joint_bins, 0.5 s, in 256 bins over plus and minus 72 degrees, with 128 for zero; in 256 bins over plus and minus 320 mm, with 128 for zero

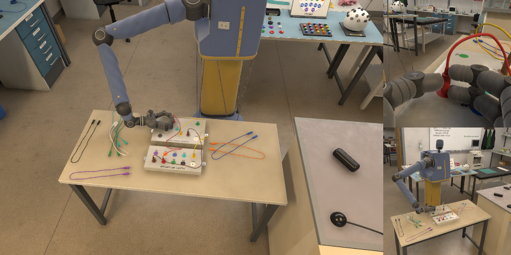R joints 64 72 -107 94 -27 70 111, 527 -362 59, -20 97 -14, 98 21 2, 5, tips 0 -16 160, 15 11 160, -15 12 160. Torso joints 726. Base. Camera 1591 -227 1249, -64 -1 -77, -1 100 0

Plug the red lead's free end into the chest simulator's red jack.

131 130 127 128 124 130 126 31 128 127 127 128 130 128 128 131 128 128 128 128 128
